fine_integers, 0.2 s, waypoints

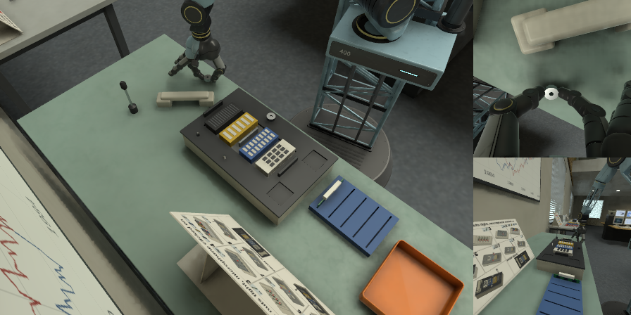R 373 -481 28, 0 0 -100, 25 -97 0, 21, tips 0 -25 176, 30 126 155, 0 20 178, -30 126 156. Base. Camera 1115 100 899, -46 -30 -84, -50 87 -3
37273,-48149,2801,31157,3900,-43,2097,0,-2475,17576,3034,12632,15537,0,1952,17781,-3034,12611,15563,0,0,0

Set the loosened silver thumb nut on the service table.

37277,-48160,2515,31159,3903,-42,646,0,-1691,17354,3034,12587,15582,0,727,17332,-3034,12556,15617,40,-2,1
